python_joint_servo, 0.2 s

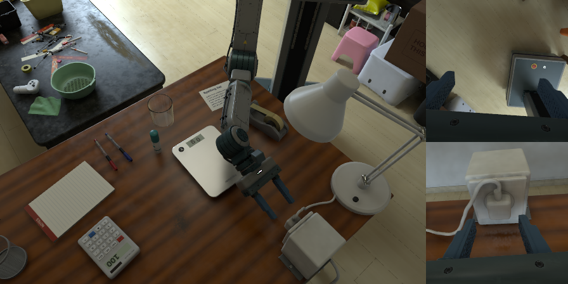R joints 41 2 61 54 -60 -58, 840 -118 848, 62 67 -41, 74 -68 0, 56. L joints -14 145 121 136 -52 22, 450 379 1079, 0 0 -100, 0 -100 0, 110. Torso joints 674. Camera 1207 -253 1641, -57 -7 -82, -12 99 0
right.servo_j([0.714, 0.031, 1.072, 0.937, -1.039, -1.009])
right.gripper.move(0.056)
left.servo_j([-0.236, 2.535, 2.108, 2.367, -0.914, 0.378])
left.gripper.move(0.110)
torso.move(0.674)

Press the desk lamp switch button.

right.servo_j([0.760, 0.035, 1.063, 0.923, -1.225, -1.034])
right.gripper.move(0.016)
left.servo_j([-0.237, 2.536, 2.107, 2.367, -0.913, 0.377])
